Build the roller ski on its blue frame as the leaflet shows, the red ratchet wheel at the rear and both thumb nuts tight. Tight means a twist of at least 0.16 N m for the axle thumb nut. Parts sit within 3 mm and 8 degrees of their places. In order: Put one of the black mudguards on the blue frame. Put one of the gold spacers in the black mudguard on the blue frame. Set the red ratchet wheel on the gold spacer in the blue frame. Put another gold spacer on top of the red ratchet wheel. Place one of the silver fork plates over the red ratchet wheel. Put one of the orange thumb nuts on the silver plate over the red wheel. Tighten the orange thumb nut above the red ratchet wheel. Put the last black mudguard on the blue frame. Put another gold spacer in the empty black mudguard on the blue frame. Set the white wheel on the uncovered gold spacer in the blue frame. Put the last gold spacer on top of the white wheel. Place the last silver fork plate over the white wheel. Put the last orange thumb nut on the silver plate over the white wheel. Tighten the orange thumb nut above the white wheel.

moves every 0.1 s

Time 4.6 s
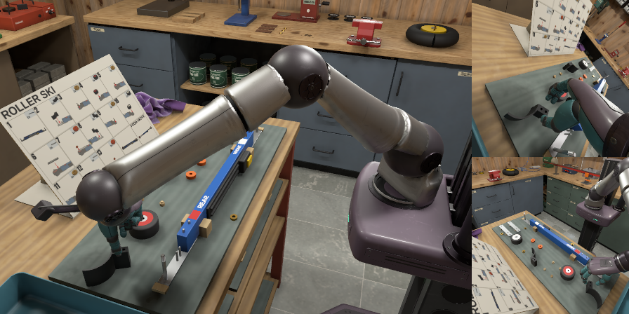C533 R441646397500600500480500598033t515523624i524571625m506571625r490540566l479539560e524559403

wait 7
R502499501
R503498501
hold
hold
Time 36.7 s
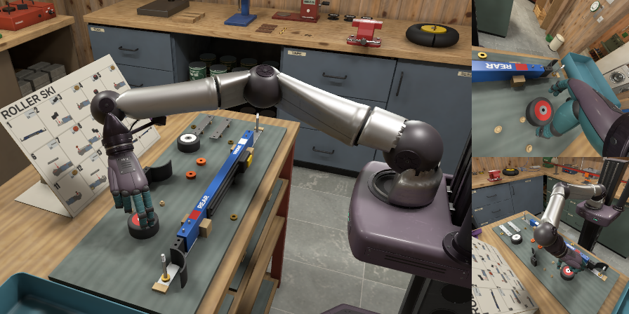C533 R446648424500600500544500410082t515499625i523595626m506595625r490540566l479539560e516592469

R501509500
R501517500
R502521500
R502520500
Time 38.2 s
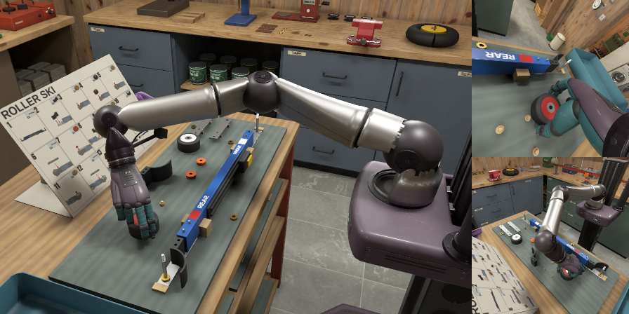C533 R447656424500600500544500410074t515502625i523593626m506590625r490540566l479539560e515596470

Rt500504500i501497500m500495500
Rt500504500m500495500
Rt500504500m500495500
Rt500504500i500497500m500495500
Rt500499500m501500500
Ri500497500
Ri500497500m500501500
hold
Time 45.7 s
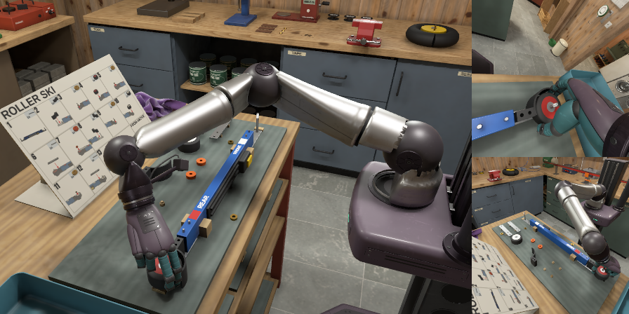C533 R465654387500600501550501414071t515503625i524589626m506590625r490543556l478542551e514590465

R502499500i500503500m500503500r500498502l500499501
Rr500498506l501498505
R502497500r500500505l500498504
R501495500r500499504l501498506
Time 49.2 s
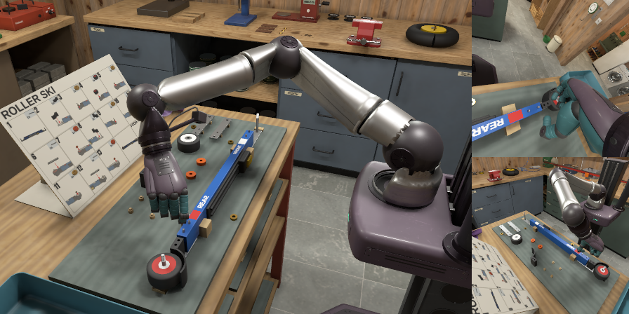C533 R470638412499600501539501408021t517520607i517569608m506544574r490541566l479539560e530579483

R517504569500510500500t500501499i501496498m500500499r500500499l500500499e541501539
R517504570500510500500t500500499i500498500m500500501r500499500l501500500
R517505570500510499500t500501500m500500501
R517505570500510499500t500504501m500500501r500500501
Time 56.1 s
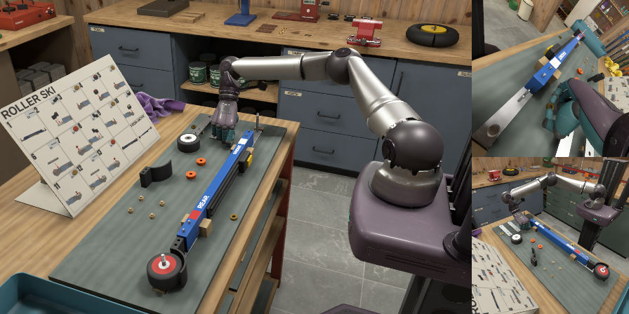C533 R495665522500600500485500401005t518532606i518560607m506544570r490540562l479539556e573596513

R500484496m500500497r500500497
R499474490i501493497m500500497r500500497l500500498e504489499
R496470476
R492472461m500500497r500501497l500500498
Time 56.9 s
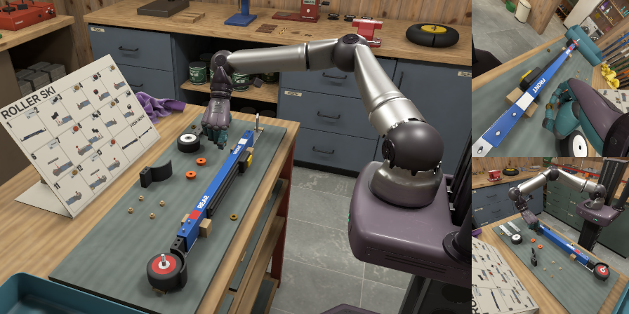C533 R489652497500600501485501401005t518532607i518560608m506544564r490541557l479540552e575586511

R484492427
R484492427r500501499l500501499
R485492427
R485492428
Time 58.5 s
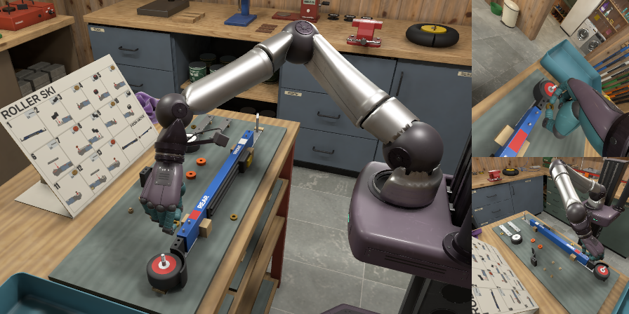C533 R467643403501600501485501401005t518532607i518560608m506545563r490542556l478541551e537571486

R488497441
R490500453
R495503471
R498504485
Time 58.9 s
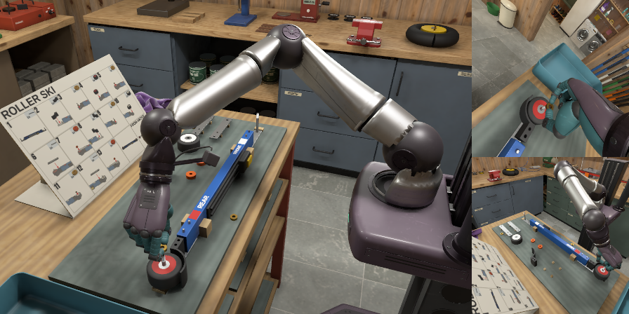C533 R464643387500600501485501401005t518532606i519559608m506545563r490543556l478542551e528570474

hold
hold
hold
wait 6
R501499502
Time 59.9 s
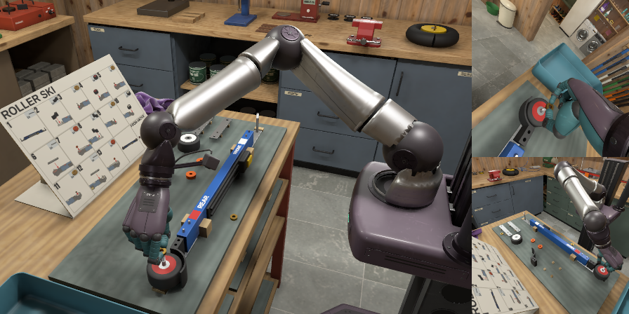C533 R464644387500600500485500401005t518532607i519559608m506545563r490543556l478542551e527571474

hold
hold
R502499501
Re499504503
hold
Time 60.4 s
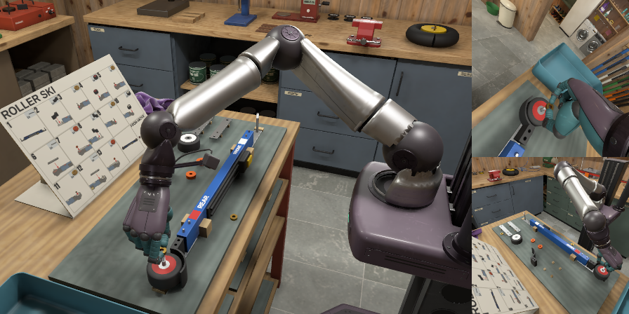C533 R464644387500600500485500401005t518532607i519559608m506545563r490543556l478542551e527571474

Rt500504498i501492495
hold
hold
hold
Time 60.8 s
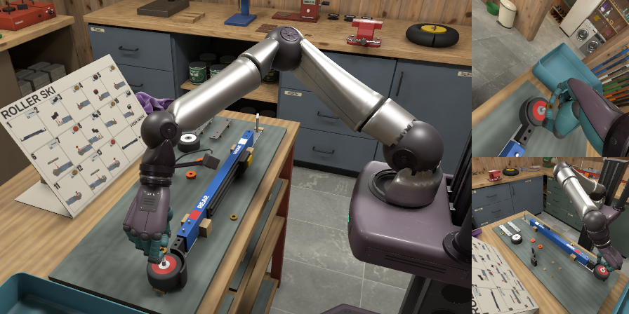C533 R464644387500600500485500401005t518532607i519559608m506545563r490543556l478542551e527571474

hold
R501500500
R501502500
R501504500
R502506501
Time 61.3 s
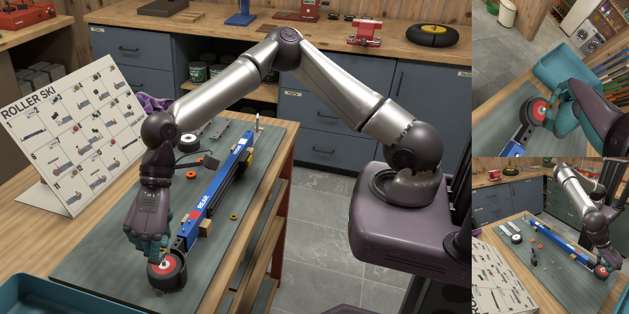C533 R464644387500600500485500401005t518532607i519559608m506545563r490543556l478542551e526572474

R502508501
R502510501
R501514500
R501516500
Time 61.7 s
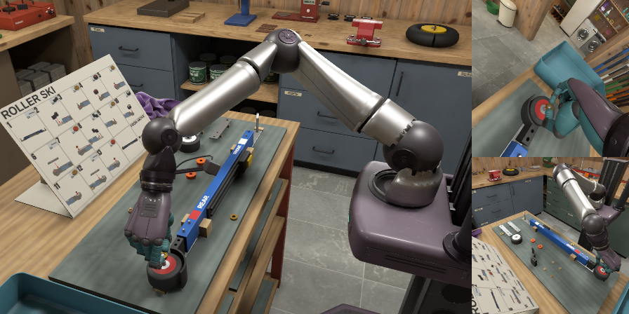C533 R464648387500600500485500401005t518532607i519559608m506545563r490543556l478542551e526573475

R501515500
R501511501
hold
R502502501
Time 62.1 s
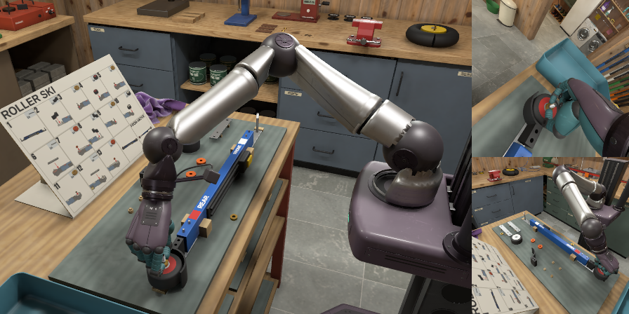C533 R464652387500600500485501401005t518532607i519559608m506545563r490543556l478542551e525575475

hold
hold
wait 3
Rt500502499i501496498
Rt500499500i500499500
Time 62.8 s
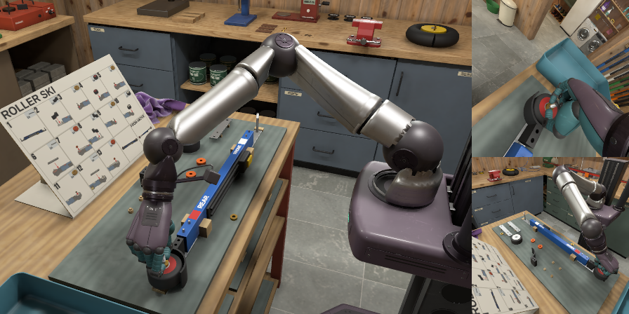C533 R464653387500600501485501401005t518532607i519559608m506545563r490543556l478542551e525575475

Rt500498500i500502500
Rt500495502i499504500
Rt500496500i500504500
Rt500498500i500504500m500500501r500499501l500500501
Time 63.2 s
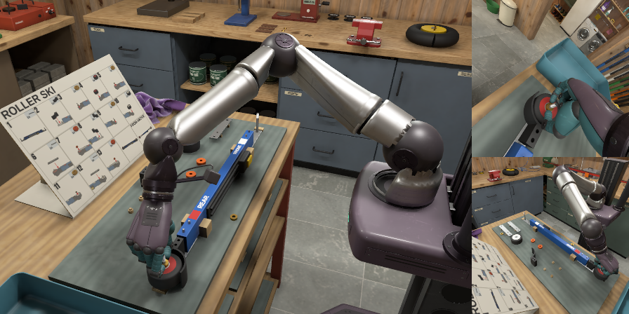C533 R464653387500600501485501401010t518528608i519563608m506545563r490543556l478542551e525575475

Rt500500499i500502500m500499503r500499502
Rm500499505r500499504l501498503
R501498500i499501500
R501495500
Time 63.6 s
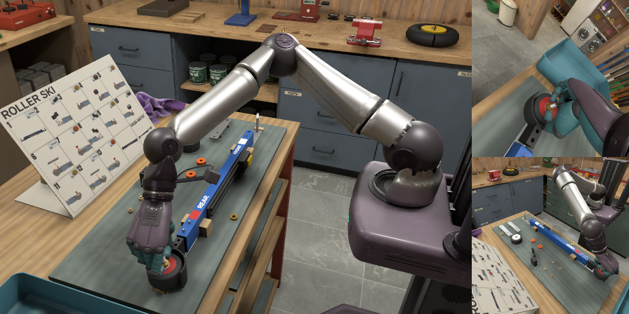C533 R464653387500600500485501401011t518528607i518565608m506544567r490542559l478540554e525575475

R501490500m500500501r500499502l500500502
R501484500m500500503r500498503l500499503
R501481501m500500505r500499505l500499504
R501481501l501499503
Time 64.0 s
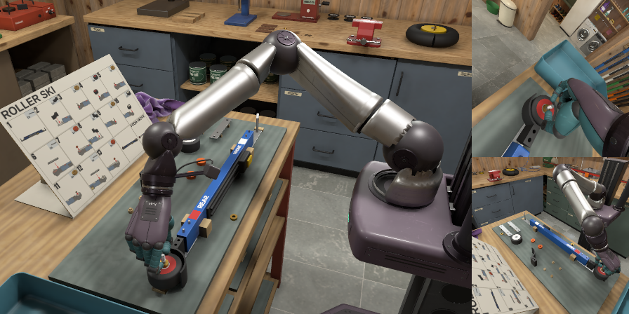C533 R464649387500600500485500401011t518528607i518565608m506543571r490540562l478539557e526573474

R501486501m500500503r500500502
R501491500r500500502l500500502
Rm500500501l500500501
hold
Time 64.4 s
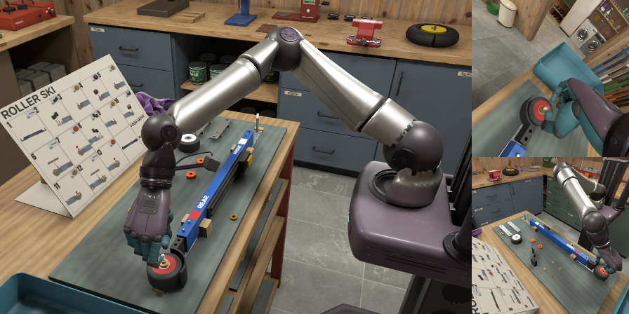C533 R464645387500600501485501401011t518528607i518566608m506543574r490540566l478539559e527571474

hold
Rt499500500
Rt500498504i499504506m500500505
Rt500487514i500516515m499502521
Rt500474517i502530516m498522542
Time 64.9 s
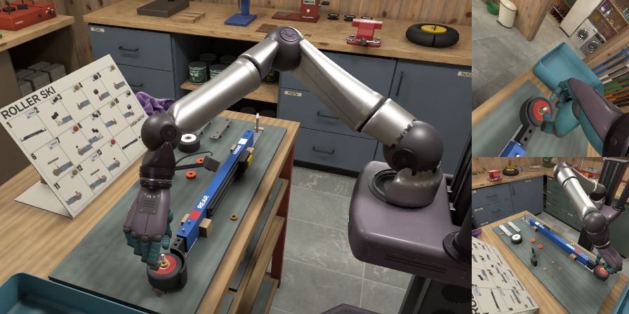C533 R464645387500600500485500401023t518521616i517576620m506543587r490540566l479539559e526571474

Rt499466512i504533509m499555545
Rt500472504i506524502m501554530
Rt498485500i505511499m502542510
Rt498493499m501519500
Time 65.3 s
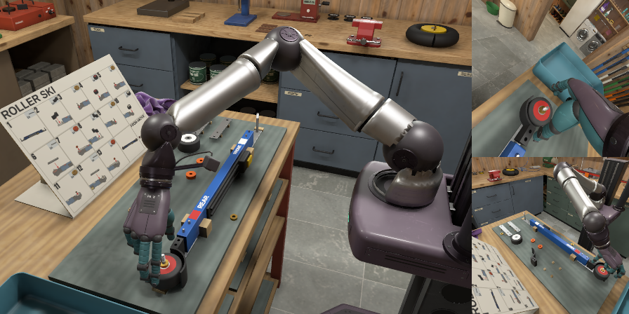C533 R464645387500600500485500401096t517490624i523606624m506601626r490540566l479539559e526571474

hold
Rm500503499
R502498501t499507501i500495501m500495499
R502491501t500514502i500488501m500488500
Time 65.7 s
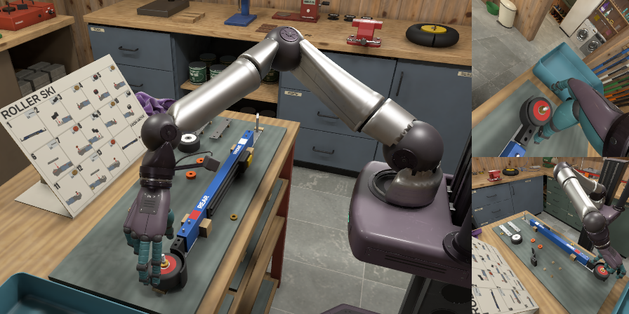C533 R464645387500600500485500401096t515490623i524602625m506603625r490540566l479539559e526571474

R502482502t500515501i500487500m500488500
R502472508500503500500i500489500m500487501
R503467518500506500500t500505500i500489500m500488500
R506475535500511500500i500487500m500488500
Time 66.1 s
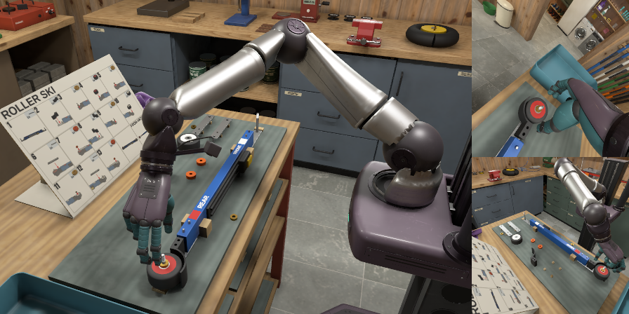C533 R464637390500600501481501402067t515505626i524587625m506587626r490540566l479539559e530567475

R509485551500516500500t500501498i500488500m500488500e538483528
R511497563500520500500t500508499i500488500m500488500
R512504570500523500500t500511500i500495500m500493500
R512507572500524500500t500511500i500495500m500495500
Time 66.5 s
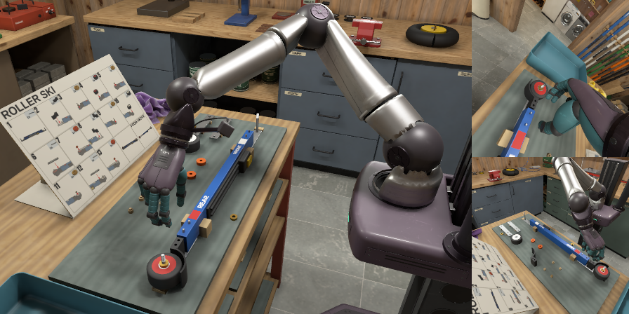C533 R467635410500600500459500409047t515512624i524574625m506575625r490540566l479539559e543561485

R512508573500524500500t500511500m500497500
R512508573500523500500t500502500i500497500
R512508573500523500500t500503500i500499500
R513508572500524500500t500502500i500498500m500498500e544493514
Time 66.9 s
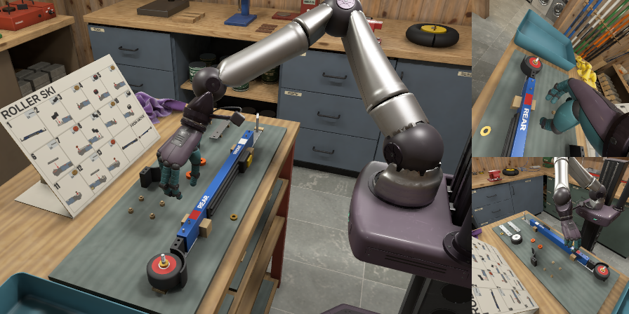C533 R471638435500600500436500423039t515518625i524572625m506572625r490540566l479539559e560557492

R512508572500524500500t500508499i500496499m500496499r500500499l500500499
R512508572500524500500t500502500i500499500m500499500r499500500l501500500
R512508573500523500500t500501500i500502500m500501500
R512508572500523500500r500500501l500500501
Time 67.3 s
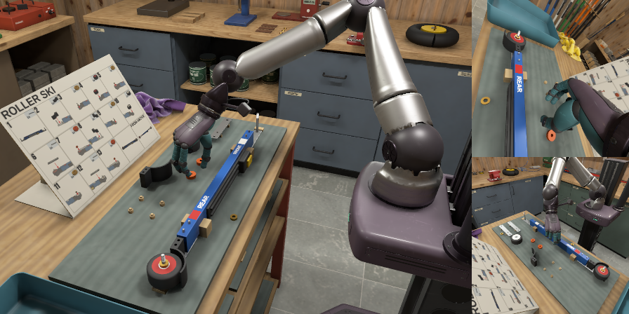C533 R474641459500600500418500443034t515522624i524571625m506571625r490540566l479539559e573555495

R512508572501524500500
R512508572501524500500
R512508572501524500500
R512508573500524500500
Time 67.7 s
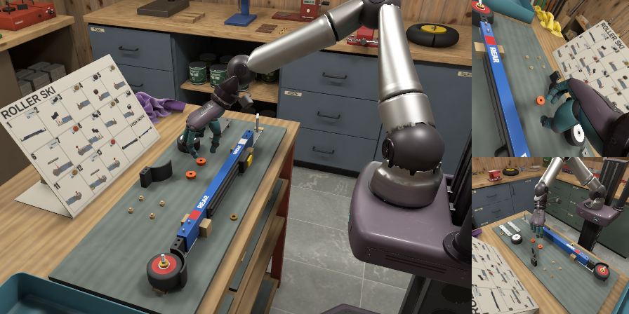C533 R478644483500600500405500468035t515522624i524572625m506571625r490540566l478539560e582553496

R512508573500524500500
R512507572500524500500
R512507572501524500500e506503503
R512507572501523500500e503504504
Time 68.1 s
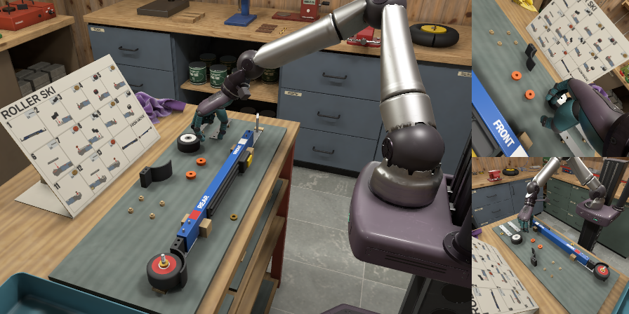C533 R482646507500600500400500495035t515522624i524572625m506571625r490540566l478539560e586554496

R512508572501523500500e500505504
R512508571501523500500e495505504
R511508568500523500500
R510509559500520500500
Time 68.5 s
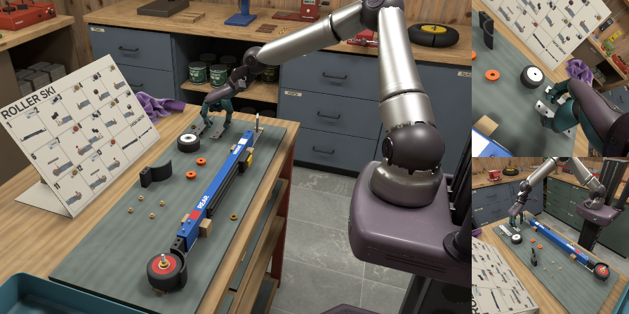C533 R485649530500600499402500521035t515522624i524572625m506571625r490540566l478539560e585556498

R508510547501516500500
R505509530501510500500
R502507515
hold
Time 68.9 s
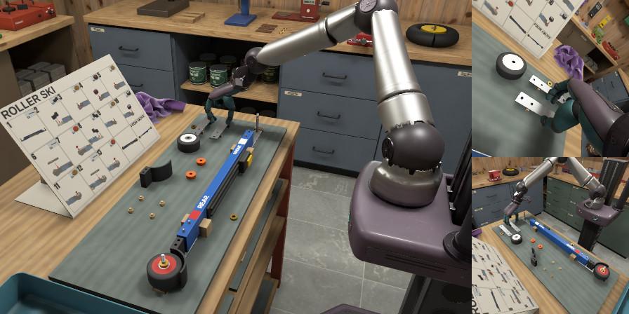C533 R486653541500600499405500532035t515522624i524572625m506571625r490540566l478539560e583558500

hold
R501500499
hold
hold
R501499499
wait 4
R500499498
hold
hold
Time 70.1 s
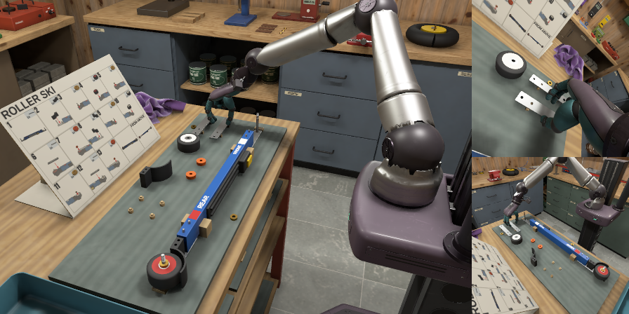C533 R487653541500600500405500532035t515522624i524572625m506571625r490540566l478539560e582558500

hold
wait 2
R501502498
R501506499
R501512499500501500500
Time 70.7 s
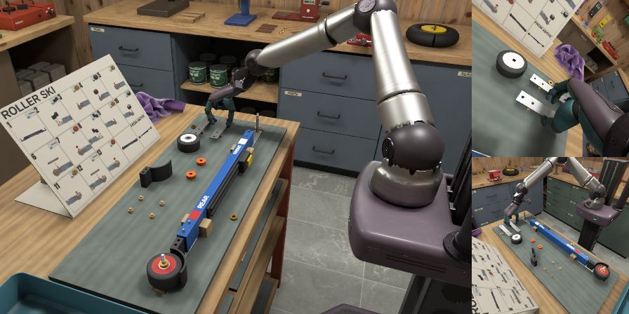C533 R487654540500600500405500532035t515522624i524572625m506571625r490540566l478539560e582558500

R500515499
R500513499
R500510499
hold
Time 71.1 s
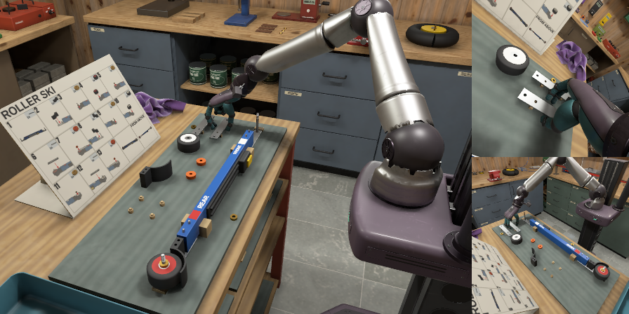C533 R486658541500600500405500533035t515522624i524572625m506571625r490540566l478539560e581560501

hold
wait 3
Rt500505500i500495500m500495500
hold
Rt500505500m500495500
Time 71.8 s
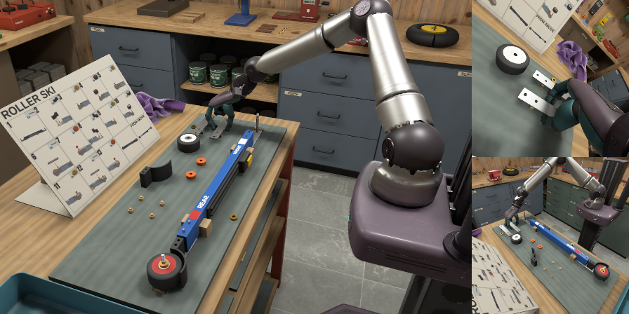C533 R486659541500600500405500533028t515525624i524569625m506568625r490540566l478539560e581561501

Rt500505500i500495500m500495500
Rt500504500i500495500m500495500
Rt500499500i500495500m501500500
Rt500504499i500499500m500498499
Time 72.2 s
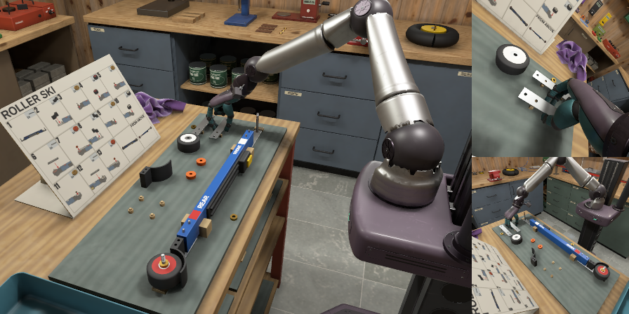C533 R486659541500600500405500533024t515526625i524565626m506565626r490540566l478539560e581561501

Rt501510497i499498499m500496498r500500498l501500498
Rt501517495i499496498m500493497r500500497
Rt501516496i499494498l501500497
Ri499493498m500492497r500500497l501500497
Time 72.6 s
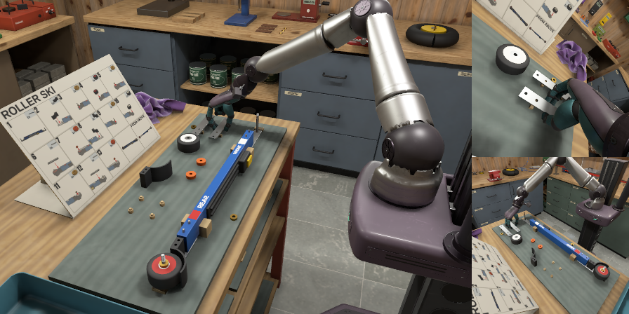C533 R486659541500600500405500533021t516529624i524565625m507565625r490540564l479539558e581561501

Rr500500497
R501498499t501514496r500500497l501500497
R501494499r500500497
R501488498
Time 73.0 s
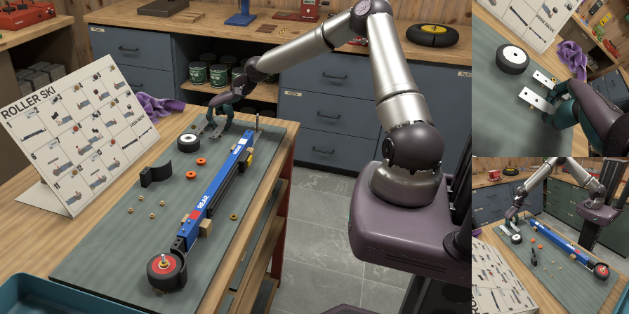C533 R486659541500600500405500533021t516529624i523565625m507565625r490540560l480539554e581560501

R500477497501499500500r500501497l500501498
R500468493500497500500
R499466486500492500500
R498471478500486500500r499501498l500501499
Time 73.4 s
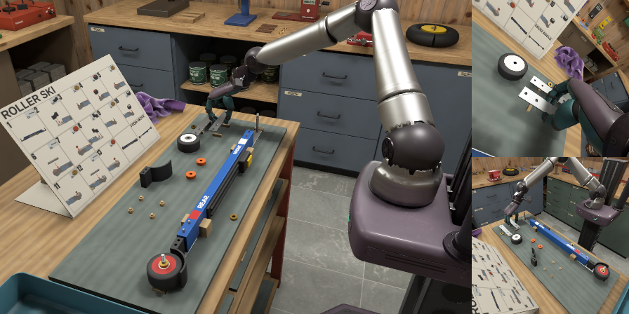C533 R486650539500600500405500530021t516529624i523565625m507565625r491541558l479540552e583557499

R497481471500481500500
R496489465500478500500
R496494463500476500500t500514496r500501499l500501499
R496496461500475500500
